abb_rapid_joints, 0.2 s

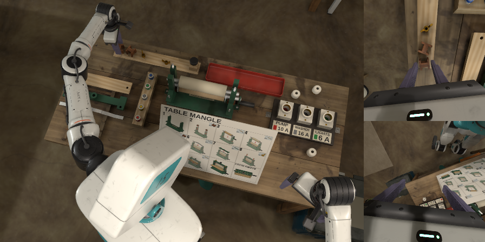R joints 128 60 -97 102 -65 111 -134, 393 -310 1150, 0 0 -100, 0 100 0, 128. L joints 78 63 -98 38 -78 75 -77, 454 657 822, 0 0 -100, -77 -64 0, 45. Torso joints 365. Base. Camera 94 -146 2214, 21 24 -95, 70 -71 -3
T_ROB_R: MoveAbsJ [127.9,59.5,-96.8,102.5,-64.9,110.8,-133.5], vmax, fine, tool0;
T_ROB_R: g_MoveTo 128.0;
T_ROB_L: MoveAbsJ [78.4,63.3,-97.7,37.6,-78.4,75.0,-77.0], vmax, fine, tool0;
T_ROB_L: g_MoveTo 44.6;
Set_torso [365.0];
Set_base [0.0,0.0,0.0];

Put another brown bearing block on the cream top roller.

T_ROB_L: MoveAbsJ [78.6,63.8,-97.9,39.0,-79.1,74.5,-76.5], vmax, fine, tool0;
T_ROB_L: g_MoveTo 4.6;
Set_base [0.0,-0.1,0.0];
